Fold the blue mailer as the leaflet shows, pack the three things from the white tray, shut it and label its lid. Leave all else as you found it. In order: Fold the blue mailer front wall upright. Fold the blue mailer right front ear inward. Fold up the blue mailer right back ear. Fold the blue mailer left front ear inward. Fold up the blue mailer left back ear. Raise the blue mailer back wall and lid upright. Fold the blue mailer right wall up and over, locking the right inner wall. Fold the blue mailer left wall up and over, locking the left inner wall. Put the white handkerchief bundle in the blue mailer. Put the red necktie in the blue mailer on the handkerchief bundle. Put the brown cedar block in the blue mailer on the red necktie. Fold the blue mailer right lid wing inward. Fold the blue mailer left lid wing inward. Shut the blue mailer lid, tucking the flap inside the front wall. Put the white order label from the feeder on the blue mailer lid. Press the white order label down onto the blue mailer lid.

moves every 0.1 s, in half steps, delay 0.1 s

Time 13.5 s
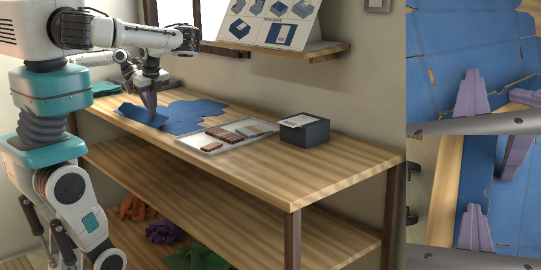C520 R445633683491597522579494561000e486552604 L445637704545584469551447432000e341582724

R496472487497522506500
R488450473497538508500e515476478
R483446461497552508500e516474474
R475464450495556510500e512484475
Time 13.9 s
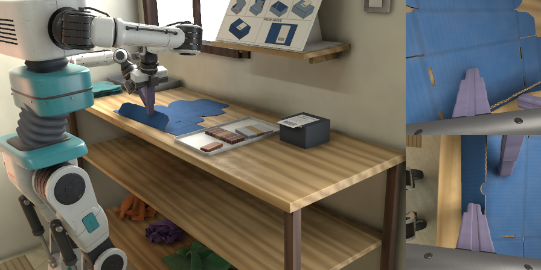C520 R443627679491597522588498547000e488550602 L445637704545584468551447432000e340582725

R472484441495558510500
R483502439494558508500
R496512440493558510500
R509522442491558511500
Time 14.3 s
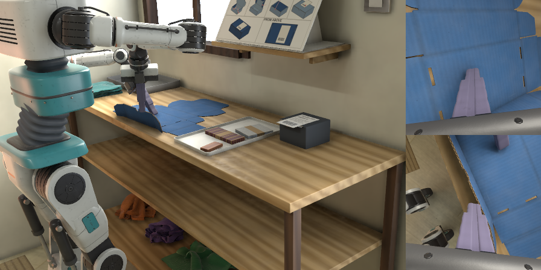C520 R438622667495597522600504506000e491549595 L445637704544584468551447432000e341582725

R518530447493556510500
R521534455491556508500
R522534465493558510500
R522534479495558510500e499520470
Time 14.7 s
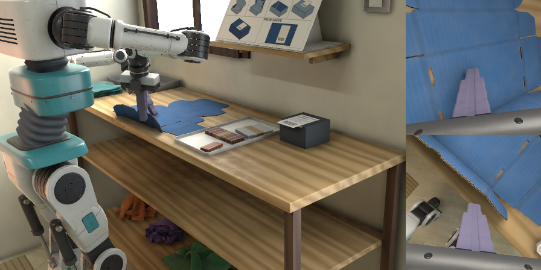C520 R441627655497598519592510463000e492554585 L445637704544584468551447432000e340582724

R523534492497556511500
R528532501498548510500
R538526508498538507500
R549516517498522504500
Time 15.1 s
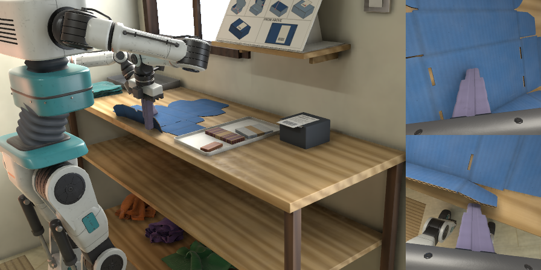C520 R446634652497598518568515429000e492559579 L445637704544584468551447432000e341582725

R557508526497506503500
R557506537497500503500
R547510547496498504500
R532512558493500504500
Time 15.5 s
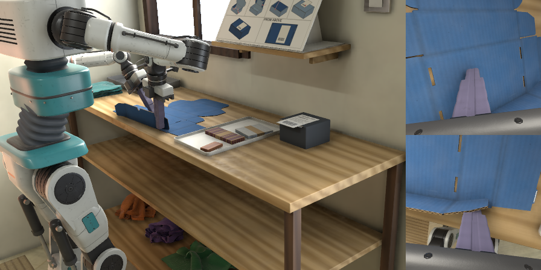C520 R456635657495598517561517423000e492558579 L445637704545584468551447432000e341582724

R505504567491498508500e488498569
R481500565491498511500e484498573
R464500556491498511500
R454502538494498508500
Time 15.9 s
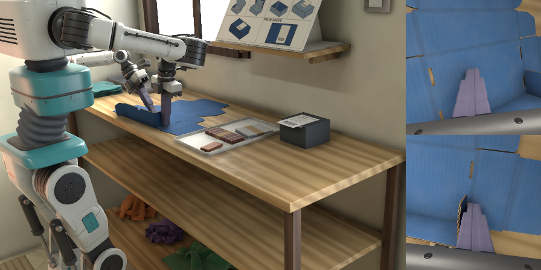C520 R458636669489599511561515422000e489558592 L445637704544584468551447432000e341582724

R451502521496498507500
R469504508
R497502506
R543496522
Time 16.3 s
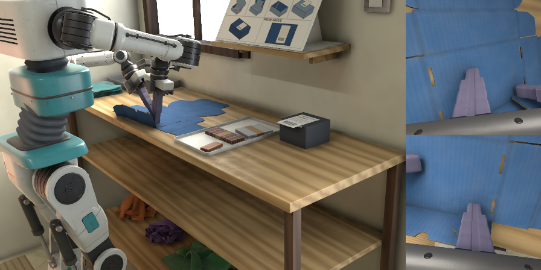C520 R449636674484599507561515422000e486560600 L445637704544584468551447432000e341582725

R584490536501500499500
R606490513503502489500
R612494479505502476500e524472461
R614498461505502470500e527472447
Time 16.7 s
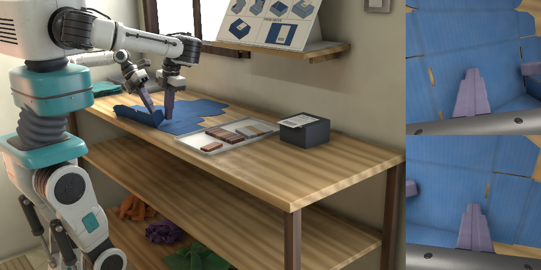C520 R463634678487599508561514422000e486558600 L445637704544584468551447432000e341582725

R611502464504502472500e521480453
R595514482493498484500
R575522498486494497500
R541520505489496500500
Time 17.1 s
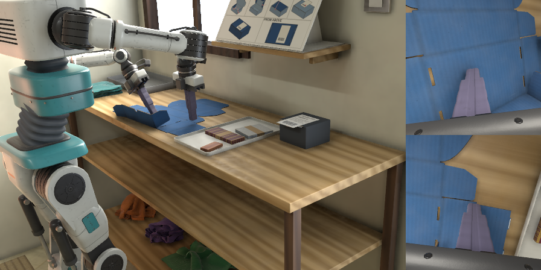C520 R487634671506599509563504422000e491553592 L445637704544584468551447432000e340582725

R513510505
hold
hold
hold
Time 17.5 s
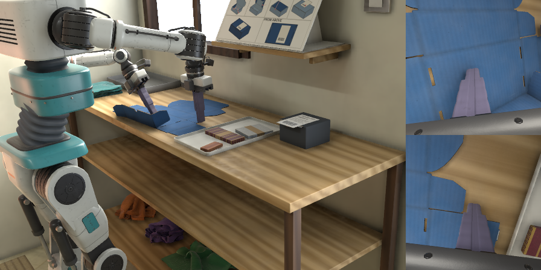C520 R492636672506600505564500423000e489554596 L445637704544584468551447432000e341582725

hold
R503504503
R501506504
R501506504
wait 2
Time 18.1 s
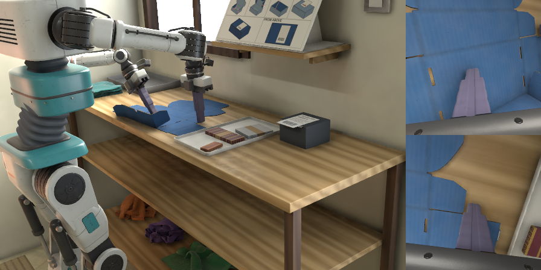C520 R492637672506600505564500423000e489554596 L445637704544584468551447432000e341582725

R505514509496494507500
R507522513490490512500
R500516517491492508500
R492508518499496501500
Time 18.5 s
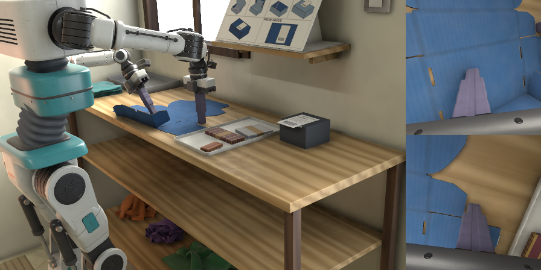C520 R492639673500600500567500426000e487555600 L445637704544584468551447432000e341582725

R494506514509500489500
R495504513518500481500
R495500513525500477500
R494498514528500477500e517492454
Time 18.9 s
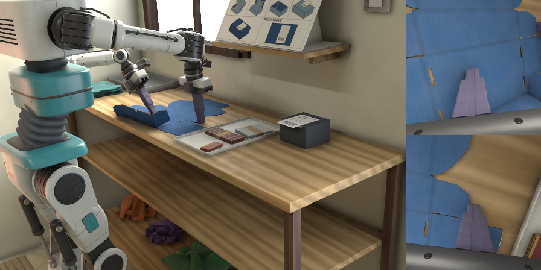C520 R492638674511599507567498426000e488555598 L445637704544584468551447432000e341582725

R492494515531502487500e514500448
R490488515534504498500e513506438
R487484515532504511500
R484484515531504521500
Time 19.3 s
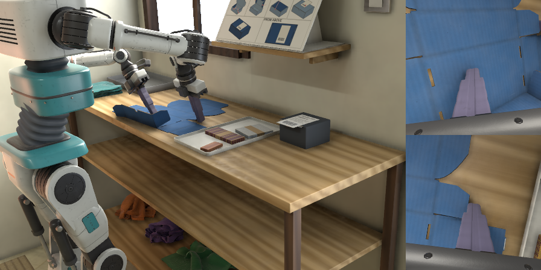C520 R492636675520594529565509424000e492555587 L445637704544584468551447432000e341582725

R481486518527502529500
R480488522522498532500
R471486533502496526500
R461486546481492518500
